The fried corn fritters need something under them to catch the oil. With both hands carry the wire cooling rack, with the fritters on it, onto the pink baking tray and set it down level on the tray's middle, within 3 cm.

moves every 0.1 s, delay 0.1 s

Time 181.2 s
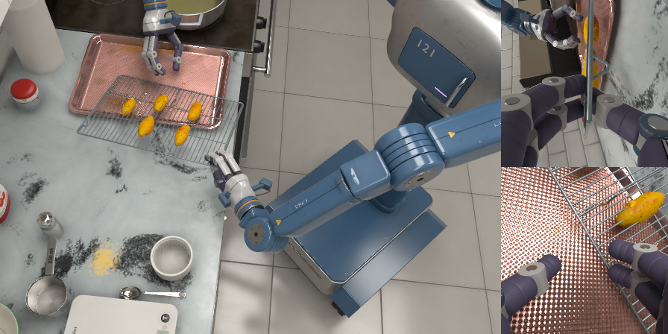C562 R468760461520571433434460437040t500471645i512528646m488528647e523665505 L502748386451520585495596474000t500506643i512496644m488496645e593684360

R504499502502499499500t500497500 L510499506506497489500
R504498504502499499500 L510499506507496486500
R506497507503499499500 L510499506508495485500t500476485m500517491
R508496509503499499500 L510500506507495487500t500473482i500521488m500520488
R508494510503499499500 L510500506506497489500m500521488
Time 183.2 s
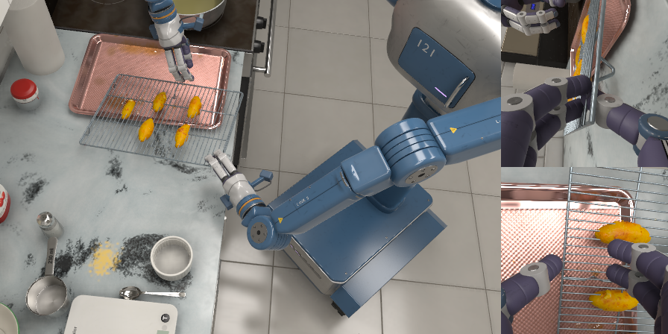C562 R484741444531593479498478402037t500473645i512527647m488526646e527640496 L502748387449521583524597490000t500506644i512497644m488496645e593681361

R518491482503484507500 Li500519489
R518492482504484508500
R518492482504484508500
R518493482503484508500
R517495482503485507500
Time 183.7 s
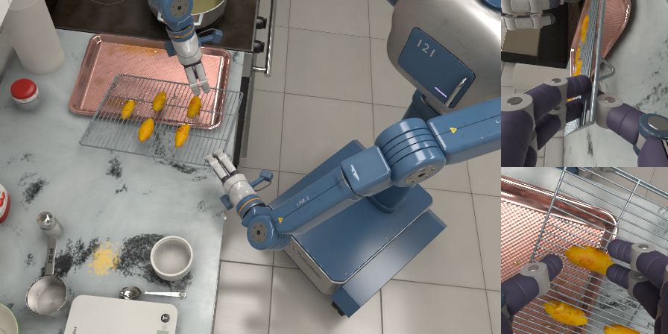C562 R492738433521597492530486406037t500473645i512527647m488526646e531629483 L502748386449521583524597490000t500506644i512497644m488496645e593681361

R517496482503484508500
R517497481503484508500
R516497481503484508500
R517498481503484508500
R517498481503484508500
